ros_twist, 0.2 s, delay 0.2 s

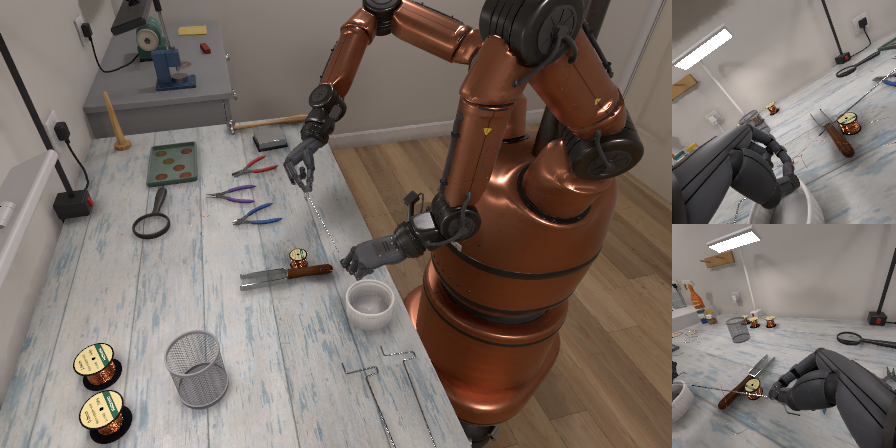R 516 -49 122, -10 80 -59, 100 7 -7, 0, tips 13 36 105, 14 44 105, 5 37 56, -8 35 49. L 472 178 79, 28 -30 -91, -96 -17 -24, 0, tips 15 -33 91, 17 -43 92, 5 -37 52, -8 -36 47. Camera 648 746 683, -19 -75 -64, -97 24 0

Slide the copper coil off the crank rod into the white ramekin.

right_twist: {linear: {x: 0.000, y: 0.000, z: 0.000}, angular: {x: 0.00, y: 0.00, z: 0.00}}
right_gripper: {position: 0.000}
right_thumb: {thumb_x: 0.000, thumb_y: 0.000, thumb_z: 0.000}
right_index: {index_x: 0.000, index_y: 0.000, index_z: 0.000}
right_middle: {middle_x: 0.000, middle_y: 0.000, middle_z: 0.000}
right_ring: {ring_x: 0.000, ring_y: 0.000, ring_z: 0.000}
left_twist: {linear: {x: -0.020, y: 0.056, z: -0.012}, angular: {x: 0.49, y: 0.23, z: 0.00}}
left_gripper: {position: 0.000}
left_thumb: {thumb_x: 0.000, thumb_y: 0.000, thumb_z: 0.000}
left_index: {index_x: 0.000, index_y: 0.000, index_z: 0.000}
left_middle: {middle_x: 0.000, middle_y: 0.000, middle_z: 0.000}
left_ring: {ring_x: 0.000, ring_y: 0.000, ring_z: 0.000}
